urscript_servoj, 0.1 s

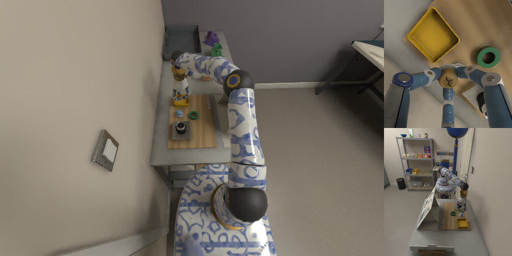R joints 5 62 55 65 -51 70 -155, 635 222 132, 9 4 -99, -93 -35 -10, 27, tips 0 -21 146, 19 11 146, -19 11 146. Torso joints 583. Base. Head 0 57. Camera 10 151 753, 54 0 -84, 0 -100 0
servoj([0.0871, 1.0806, 0.9626, 1.1359, -0.8853, 1.2137, -2.6965])
rq_move(206)
set_thumb([0.000, -0.021, 0.146])
set_index([0.019, 0.011, 0.146])
set_middle([-0.019, 0.011, 0.146])
set_torso([0.583])
set_base([0.000, 0.000, 0.0000])
set_head([-0.0004, 0.9994])

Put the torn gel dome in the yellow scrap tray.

servoj([0.0017, 1.1739, 0.9340, 0.8827, -0.8981, 1.2496, -2.7735])
rq_move(233)
set_thumb([0.000, -0.014, 0.143])
set_index([0.009, 0.005, 0.141])
set_middle([-0.010, 0.006, 0.142])
set_base([0.000, 0.000, -0.0002])
set_head([-0.0005, 0.9983])
